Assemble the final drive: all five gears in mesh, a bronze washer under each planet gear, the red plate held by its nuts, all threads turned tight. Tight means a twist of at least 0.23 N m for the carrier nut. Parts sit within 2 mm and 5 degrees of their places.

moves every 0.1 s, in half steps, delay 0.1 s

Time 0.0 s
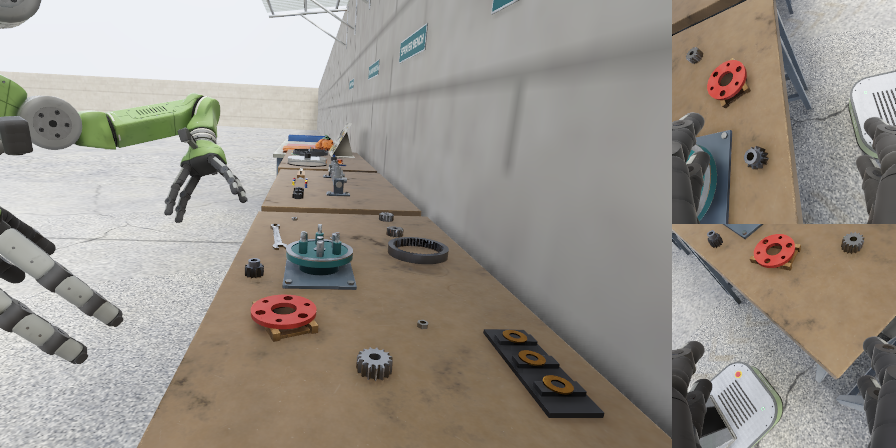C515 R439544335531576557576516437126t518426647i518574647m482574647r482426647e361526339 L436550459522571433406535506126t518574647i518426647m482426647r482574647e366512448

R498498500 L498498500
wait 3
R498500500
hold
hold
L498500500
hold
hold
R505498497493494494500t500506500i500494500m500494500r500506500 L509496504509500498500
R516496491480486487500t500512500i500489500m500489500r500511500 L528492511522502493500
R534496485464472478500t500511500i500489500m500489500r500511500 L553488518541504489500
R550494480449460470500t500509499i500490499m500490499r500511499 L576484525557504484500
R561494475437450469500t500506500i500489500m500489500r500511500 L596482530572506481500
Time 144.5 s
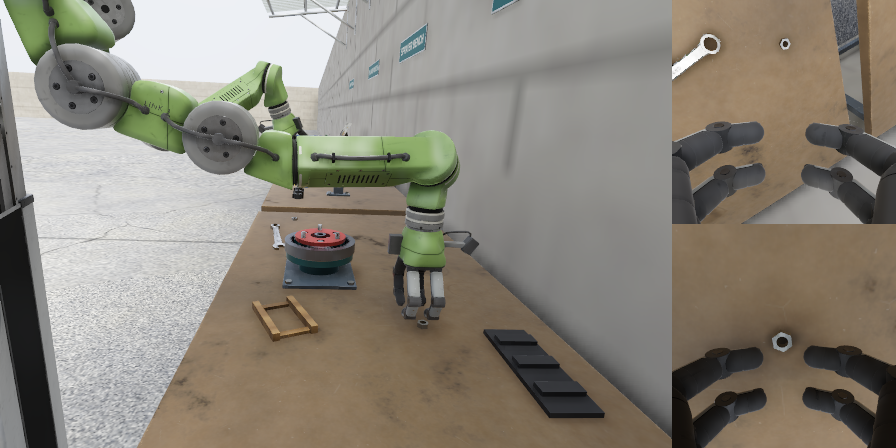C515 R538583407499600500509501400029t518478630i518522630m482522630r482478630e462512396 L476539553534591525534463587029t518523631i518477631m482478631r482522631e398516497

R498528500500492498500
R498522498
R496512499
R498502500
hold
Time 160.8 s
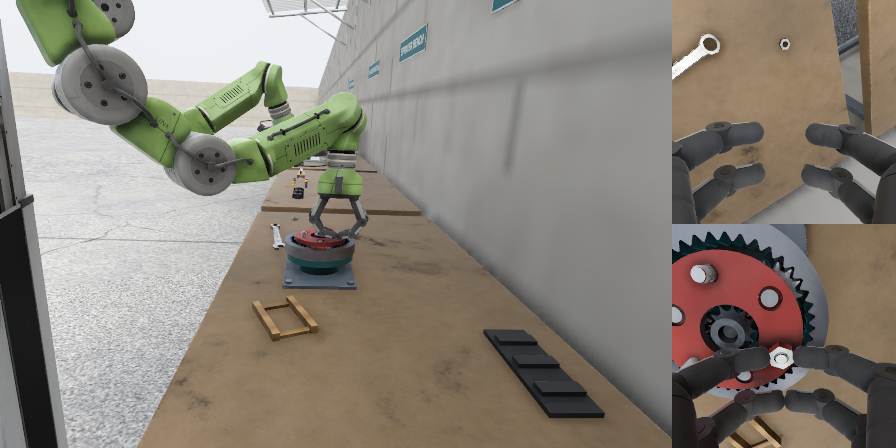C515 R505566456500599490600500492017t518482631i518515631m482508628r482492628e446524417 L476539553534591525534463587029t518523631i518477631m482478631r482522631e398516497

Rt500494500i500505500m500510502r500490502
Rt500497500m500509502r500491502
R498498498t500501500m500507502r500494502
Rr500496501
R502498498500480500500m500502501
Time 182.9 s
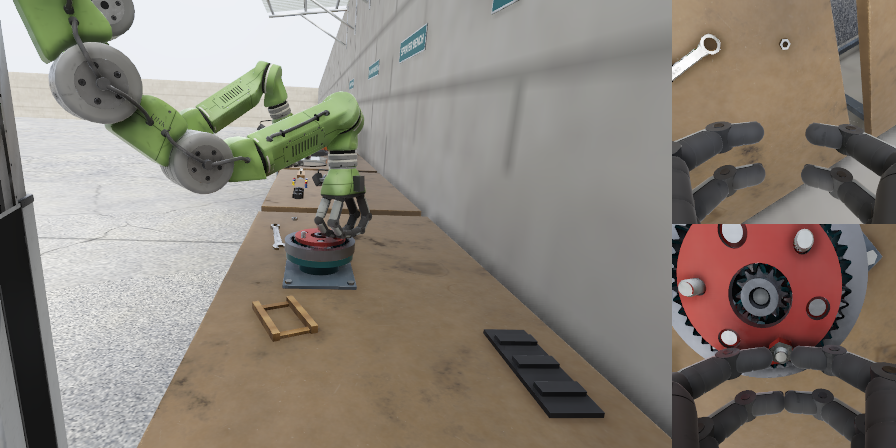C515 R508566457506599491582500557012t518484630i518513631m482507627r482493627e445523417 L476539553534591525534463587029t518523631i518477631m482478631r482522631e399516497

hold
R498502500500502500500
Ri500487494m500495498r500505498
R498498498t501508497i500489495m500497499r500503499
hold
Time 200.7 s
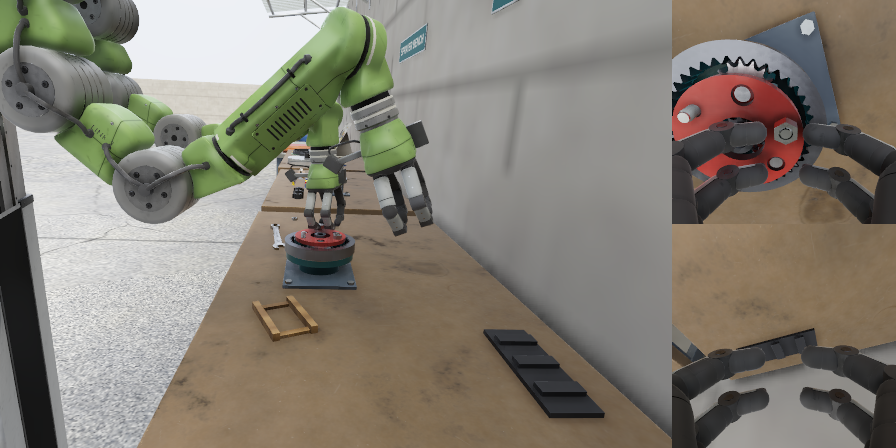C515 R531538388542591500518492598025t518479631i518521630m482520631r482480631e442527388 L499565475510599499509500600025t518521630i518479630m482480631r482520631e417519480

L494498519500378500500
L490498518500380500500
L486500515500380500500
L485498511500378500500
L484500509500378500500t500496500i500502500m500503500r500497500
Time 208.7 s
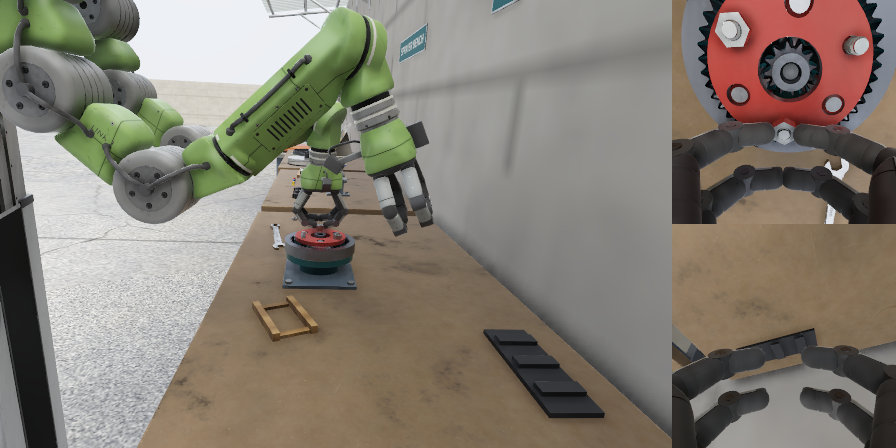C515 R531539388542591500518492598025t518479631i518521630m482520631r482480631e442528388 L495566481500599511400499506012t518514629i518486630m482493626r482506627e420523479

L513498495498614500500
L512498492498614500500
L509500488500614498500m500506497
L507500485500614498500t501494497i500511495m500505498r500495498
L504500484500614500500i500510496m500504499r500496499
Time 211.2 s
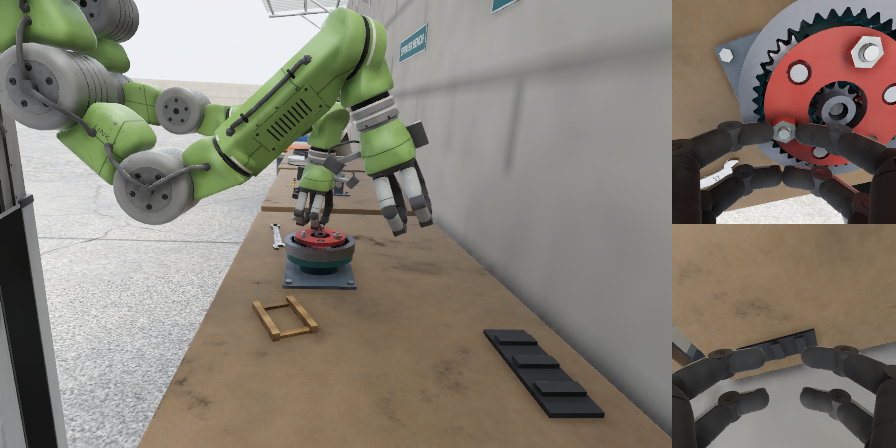C515 R531538388542591500518492598025t518479631i518521630m482520631r482480631e443528388 L490566477490599503467500405016t518516630i518483631m482491629r482508629e419504480

Lt500503500i500498499m500497500r500504500
Lt500506500i500494499m500490501r500511501
Lt500504500
Lt500502500i500497500m500492501r500508501
Li500501500m500496501r500504501
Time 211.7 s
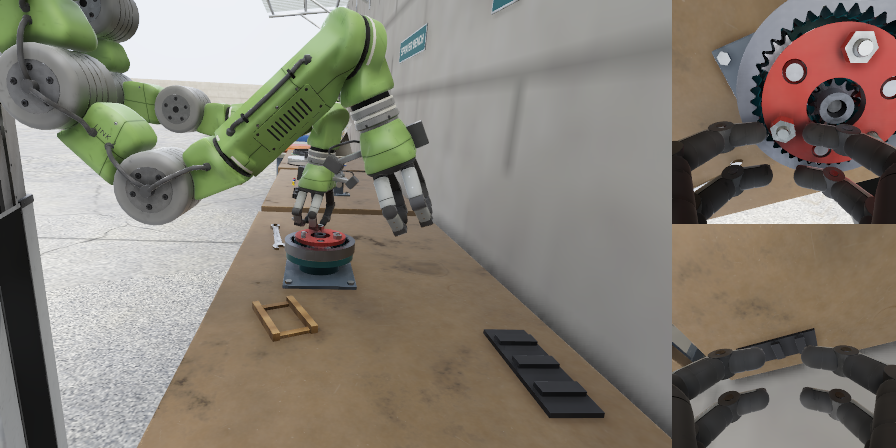C515 R531538388542591500518492598025t518479631i518521630m482520631r482480631e443528388 L490566477490599503468500405027t518521630i518478630m482482630r482518630e419504480

L497498497500478500500
L496496491500434500500i500501500
L497496485500400500500
L502498484500388500500
L504498484500386500500
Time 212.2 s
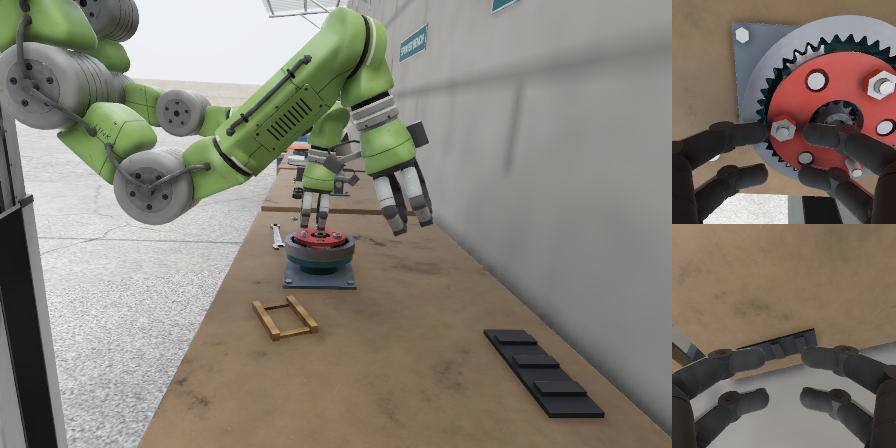C515 R531538388542591500518492598025t518479631i518521630m482520631r482480631e443528388 L490566474490599497529500404025t518521630i518480630m482480630r482520630e419507480

L505498487500386500500
L509498490500384500500
L512500492500384500500
L513500495500384498500
L513498497500386500500
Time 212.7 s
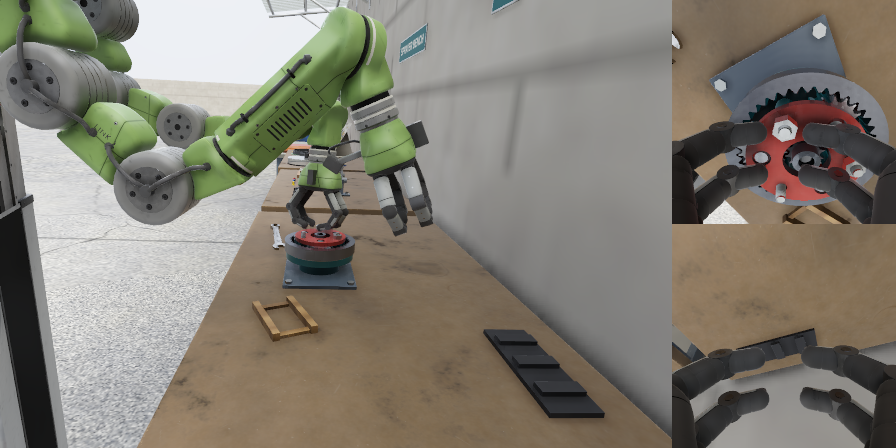C515 R531538388542591500518492598025t518479631i518521630m482520631r482480631e443528388 L494566471498599490597500478025t518521630i518480630m482480630r482520630e419514481

L514498501500386500500
L515498505500386500500
L513500507500384500500
L510500510500384500500
L509498514500384500500
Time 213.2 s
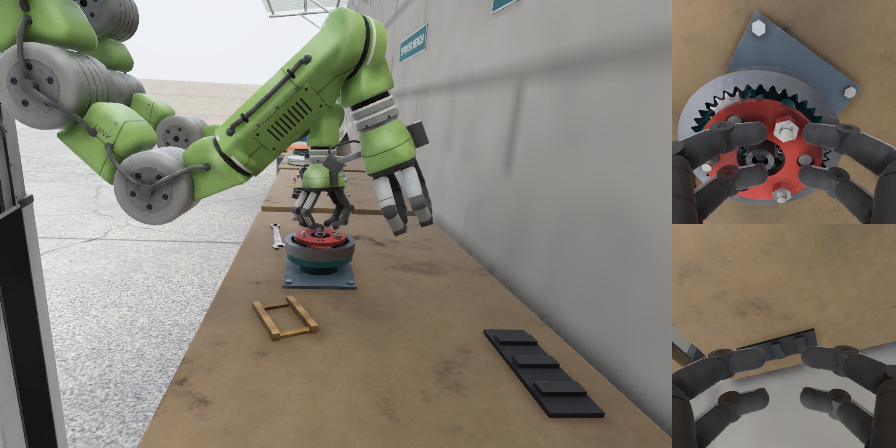C515 R531538388542591500518492598025t518479631i518521630m482520631r482480631e443528388 L498566473508599494560500580025t518521630i518480630m482480630r482520630e418520480

L507498516500386500500
L502498517500386500500
L498498516500386500500
L496498518500384500500
L492500517500384500500
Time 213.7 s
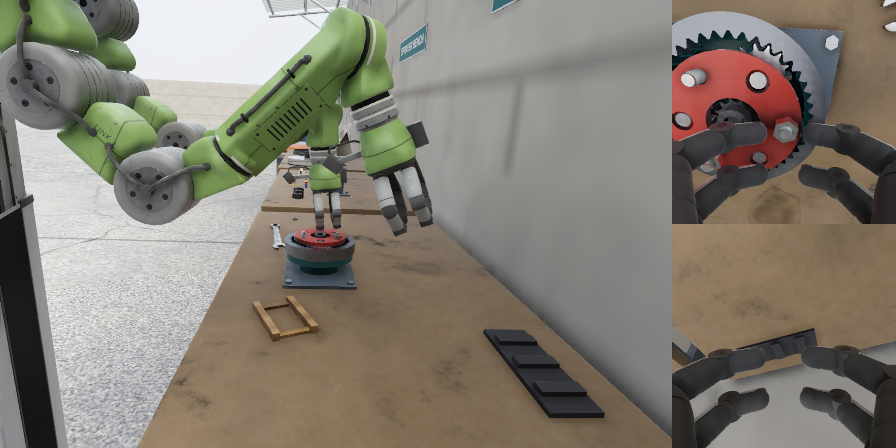C515 R531538388542591500518492598025t518479631i518521630m482520631r482480631e443528388 L499566478509599504461500592025t518521630i518480630m482480630r482520630e418522480

L488500516500386500500
L487498513500386500500
L483498511500386500500
L482500508502386500500
L481500504500384500500t500495500i500505500m500505500r500496500
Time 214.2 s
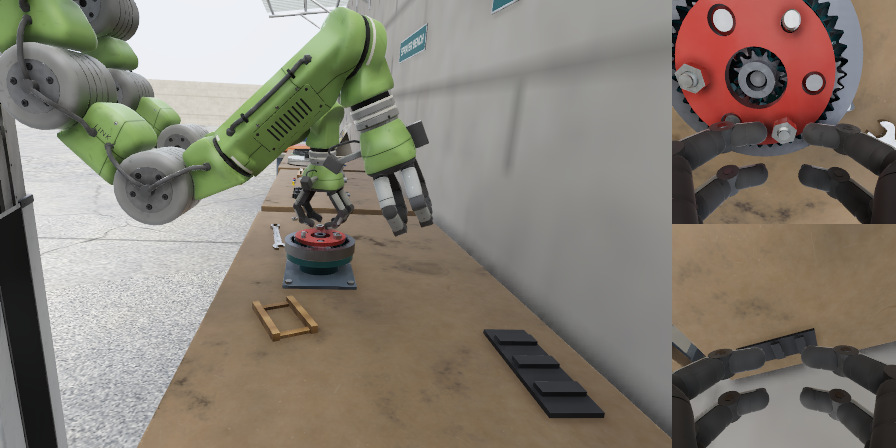C515 R531538388542591500518492598025t518479631i518521630m482520631r482480631e443528388 L496566480503599510403500522025t518521630i518480630m482480630r482520630e420523479

L480502499500384500500
L484500498500406500500t500495500r500496500
L490498500500452500500t500497500i500505500m500505500r500496500
L496498501500486500500t500497500i500500501r500496500
Lt500497500i500499500r500496500
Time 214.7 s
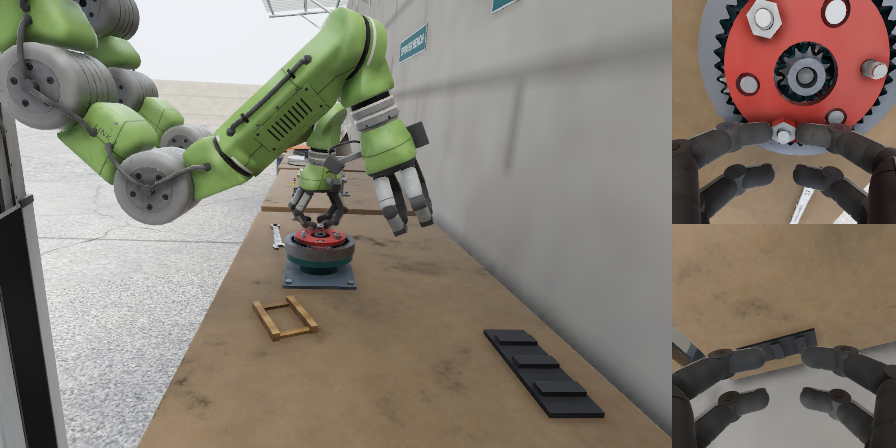C515 R531538388542591500518492598025t518479631i518521630m482520631r482480631e443528388 L493566480496599510409500459014t518515631i518484631m482487630r482514630e421524479

Lt500500499i500503498m500501499r500499499
L500498502500522500500t500498498i500509496m500505497r500495497
L507498504500566500500t500495496i500514493m500510494r500491494
L512500503500600500500t500494496r500491495
L513500499500614500500t500492496i500514493m500508496r500492496
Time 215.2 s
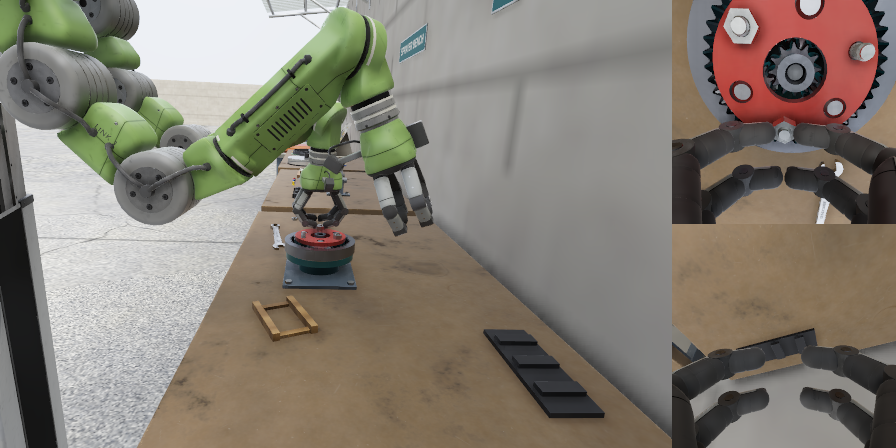C515 R531538388542591500518492598025t518479631i518521630m482520631r482480631e443528388 L495566481500599510400500499012t518514630i518486630m482494626r482507626e420524479

L513500495500616500500m500506498r500494498
L512500492500616500500
L510500490500616500500
L507500487500616500500t500493497i500512494m500505498r500495498
L505500485498614500500t500494497i500511495m500503498r500497499
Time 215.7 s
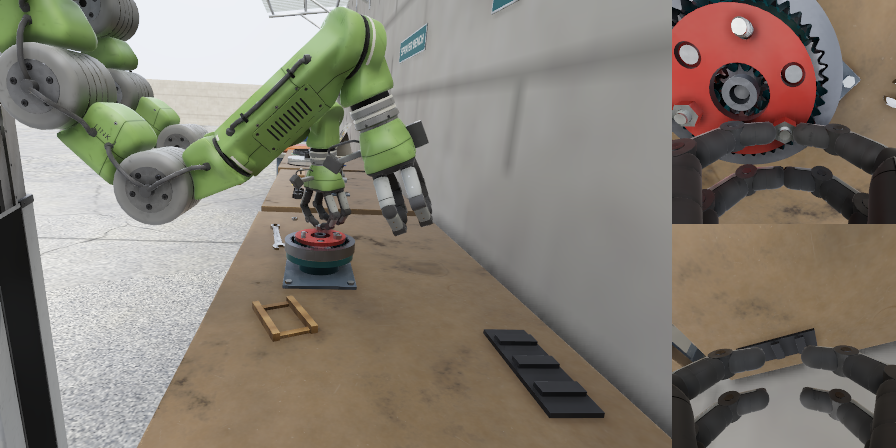C515 R531538388542591500518492598025t518479631i518521630m482520631r482480631e443528388 L499566478509599505450500587011t518514630i518486631m482494628r482507627e419523480

L502500484498614500500t500495498i500509496m500502499r500498499
L498500483500616498500t500496498i500507497m500501500r500499500
L494500482500616498500i500506497m500499500r500501500
L491500484500614500500t500497498
L489500485500614500500t500497499i500505498r500501501
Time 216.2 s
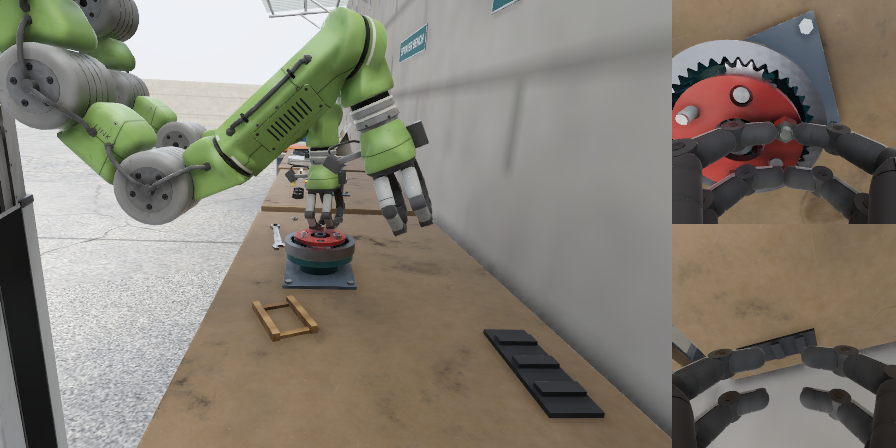C515 R531538388542591500518492598025t518479631i518521630m482520631r482480631e443528388 L499566474509599495550500587011t518514630i518487631m482493628r482508628e418521480

L485500486500614500500i500506497r500500501
L482500490500616500500t500495498i500508496m500502499r500498499
L481500494498616500500t500494497m500503499r500497498
L480500498498614500500m500502499
L482500500500614500500t500495498i500507497
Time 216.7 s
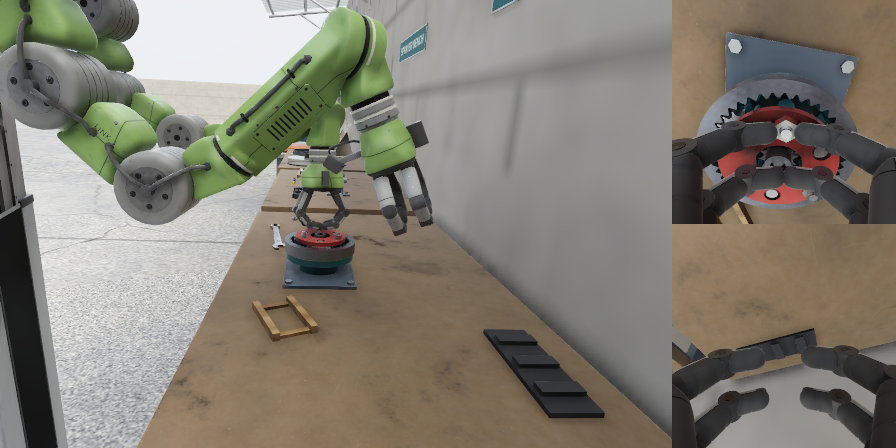C515 R531538388542591500518492598025t518479631i518521630m482520631r482480631e443528388 L495566471500599489600500500011t519515630i518487630m482494628r482507628e418517481

L481500504500616500500
L482500506500616500500
L483500511500616500500i500506497r500499500
L487500513500616500500t500496498m500500501
L489500514500616500500r500501500
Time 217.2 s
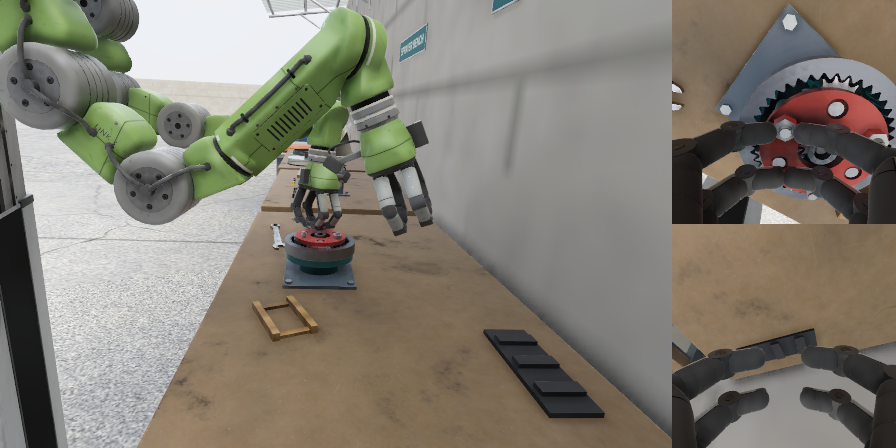C515 R531538388542591500518492598025t518479631i518521630m482520631r482480631e443528388 L491566474491599495549500413011t519514630i518486631m482494628r482507628e419511480

L493500515500616500500t500498499i500504499m500499500r500500499
L496500518500614500500t500501500i500501500m500500499
L499500514500594500500i500499500r500501500
L498500508500552500500t500502500m500499500
Lt500503500i500498500m500498500r500502500
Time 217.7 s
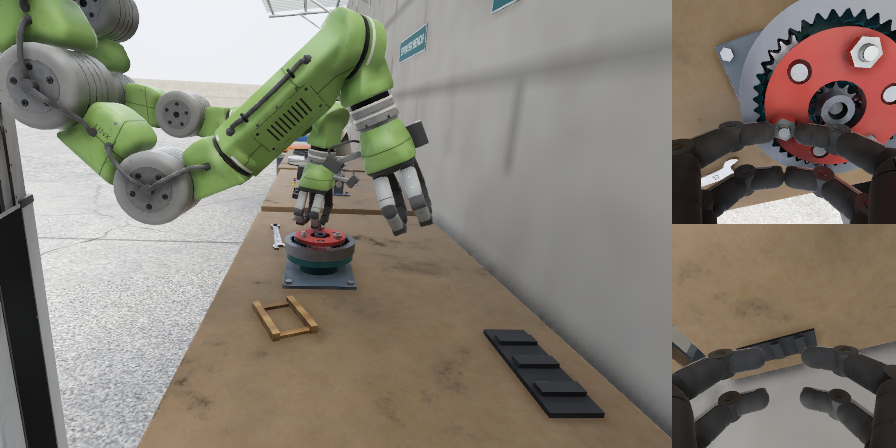C515 R531538388542591500518492598025t518479631i518521630m482520631r482480631e443528388 L490566477490599503468500405014t519515630i518484631m482493628r482509628e419506480

Lt500504500i500498500m500497500r500503500
Lt500506500i500493500m500490501r500510501
Lt500504500i500493499m500489502r500510502
Lt500502500i500496499m500491502
Li500500499
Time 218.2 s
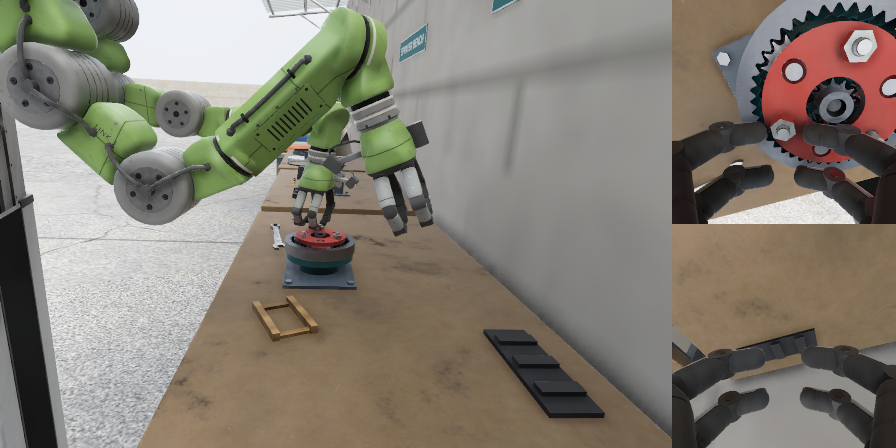C515 R531538388542591500518492598025t518479631i518521630m482520631r482480631e443528388 L490566477490599503467500406027t519521630i518478630m482482629r482518629e419506480

L498498498500478500500i500502500r500502501
Re502502500 L496498491500434500500m500499501e504492501
L497496485500400500500m500499501
L500498484500388500500
L504498484500386500500
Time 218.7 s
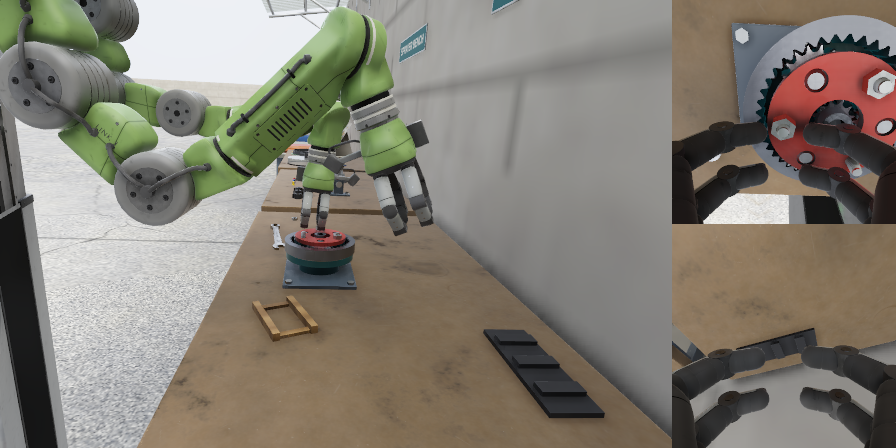C515 R531538388542591500518492598025t518479631i518521630m482520631r482480631e443528388 L490565474490599497528500404025t519521630i518480630m482480631r482520630e419507480

L505498487500384500500
L509498490500384500500
L512500492500384500500
L513498495500384500500
L513498497500386500500
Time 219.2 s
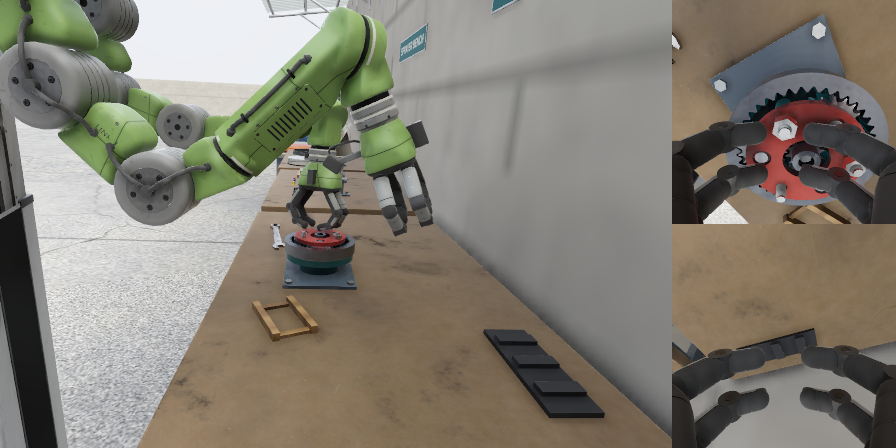C515 R531538388542591500518492598025t518479631i518521630m482520631r482480631e443528388 L494565471497599490597500477025t519521630i518480630m482480631r482520630e419514481

L514500501500386500500
L515500505500384500500
L514498509500384500500
L510498510500386500500
L508498512500384500500
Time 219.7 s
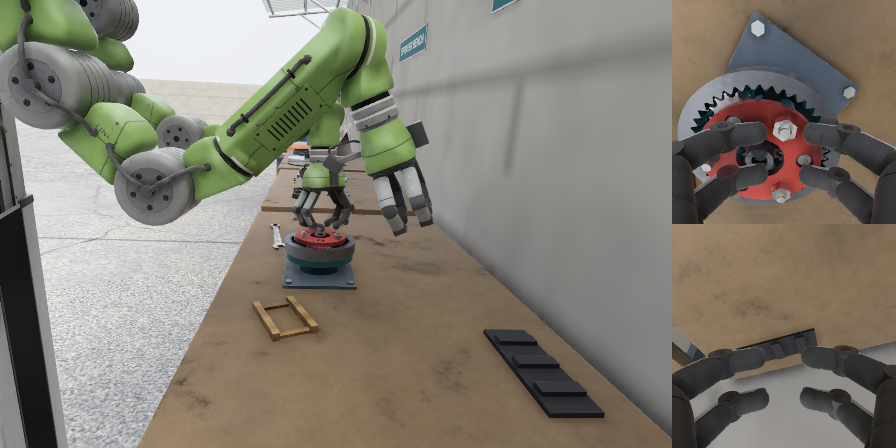C515 R531538388542591500518492598025t518479631i518521630m482520631r482480631e443528388 L498565473507599492569500573025t519521630i518480630m482480631r482520630e418520481

L507498516500384500500
L502498517500384500500
L498500518500386500500
L496498518500386500500
L492498517500386500500
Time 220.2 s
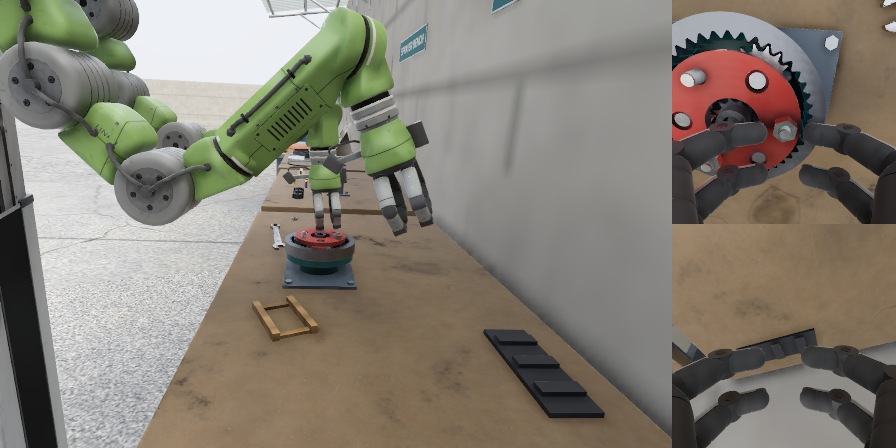C515 R531538388542591500518492598025t518479631i518521630m482520631r482480631e443528388 L499565477510599502471501596025t519521630i518480630m482480631r482520630e418522480

L488500516502384500500
L485498513500384500500
L483498511500384500500
L482500508500386500500
L481500504500386500500t500495500i500505500m500505500r500495500
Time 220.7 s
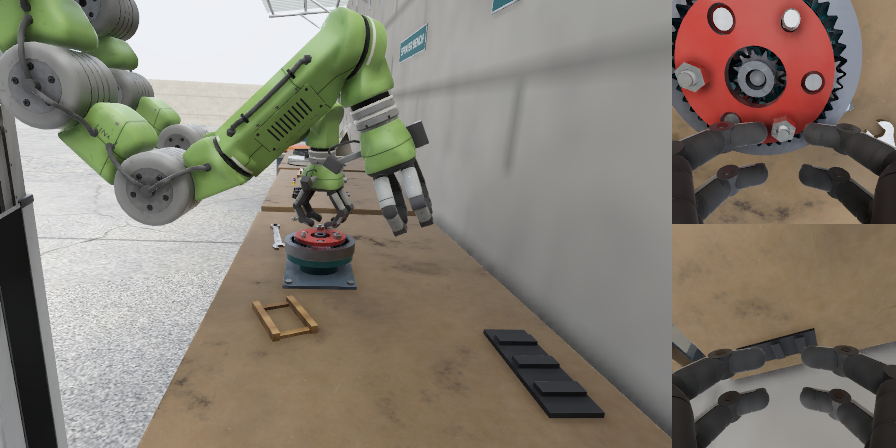C515 R531538388542591500518492598025t518479631i518521630m482520631r482480631e443528388 L495566481501599510401500512025t519521630i518480630m482480631r482520630e420523479

L480502499500384500500
L484500498500406500500t500495500m500505500r500495500
L490500500500452500500t500497500i500505500m500505500r500495500
L496498501500486500500t500497500i500500501m500504500r500496500
Lt500497500i500499500
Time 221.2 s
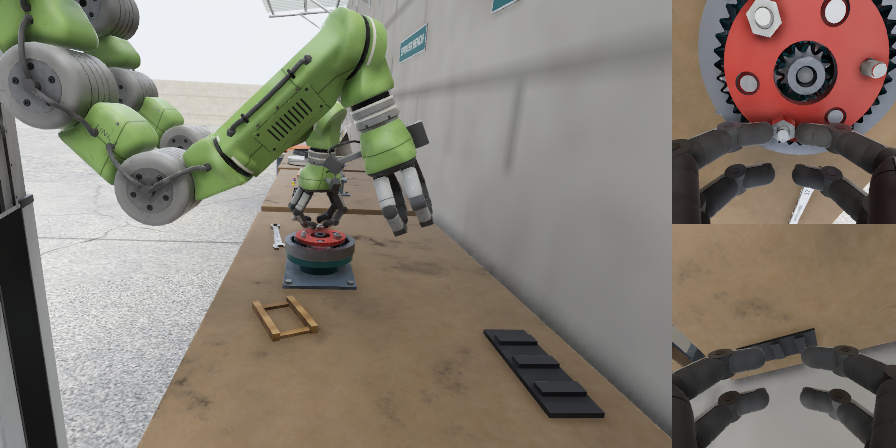C515 R531538388542591500518492598025t518479631i518521630m482520631r482480631e443528388 L493566480496599510409500459014t519514630i518485631m482487631r482513630e421524479

Lt500501500i500502499m500502499
L500500502500522500500t500499498i500507497m500505497r500496497
L507500504500564500500
L512500503500600500500t500497499i500507498m500505498r500495498
L513498499500614500500r500497500
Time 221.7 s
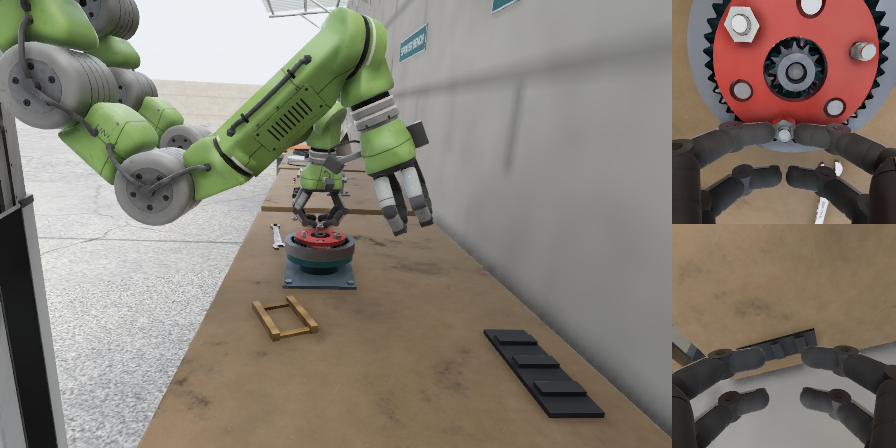C515 R531538388542591500518492598025t518479631i518521630m482520631r482480631e443528388 L495566481500599510400500498012t519514630i518486630m482492628r482508628e420524479

L513498495500614500500r500498500
L512500492500614500500i500507497
L510500490500614500500t500497498
L507500487500614500500t500495498i500509496m500504499r500496499
L505500485500614500500t500494497i500510495m500505498r500495498
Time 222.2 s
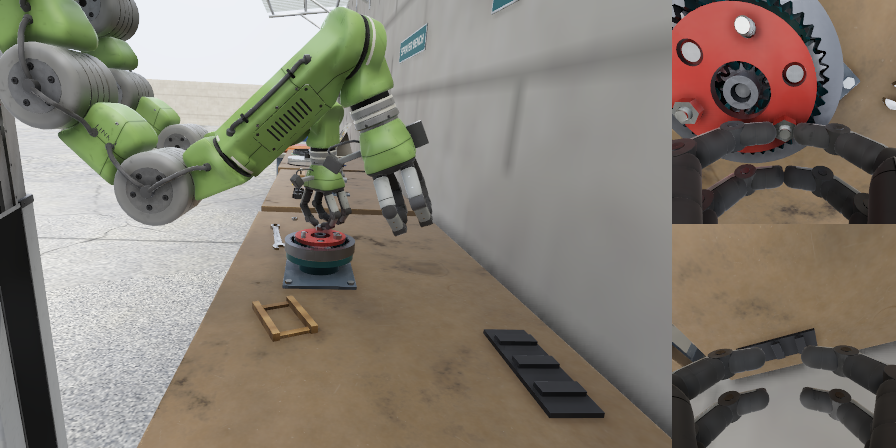C515 R531538388542591500518492598025t518479631i518521630m482520631r482480631e443528388 L499565478508599506448500585011t519514630i518486631m482494628r482507628e419523480

L502500484498614500500r500495498
L498500483498614500500t500495498i500508496m500503499r500497499
L495500485500614498500t500496499i500507497m500501500r500499500
L491500484500614498500t500497499i500505498m500500501r500500501
L489500485500614500500m500499500r500501500
